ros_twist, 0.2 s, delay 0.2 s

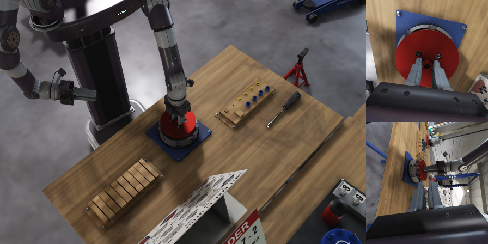R 315 -179 1039, 56 81 -19, 12 15 98, 12. L 549 58 959, -1 0 -100, 98 17 -1, 25. Base. Camera 1280 -391 2173, -48 31 -82, 57 82 -2

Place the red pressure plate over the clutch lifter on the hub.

right_twist: {linear: {x: 0.000, y: 0.000, z: 0.000}, angular: {x: 0.00, y: 0.00, z: 0.00}}
right_gripper: {position: 0.012}
left_twist: {linear: {x: 0.001, y: 0.001, z: -0.024}, angular: {x: 0.00, y: 0.01, z: -0.02}}
left_gripper: {position: 0.000}
cmd_vel: {linear: {x: 0.000, y: 0.000}, angular: {z: 0.00}}
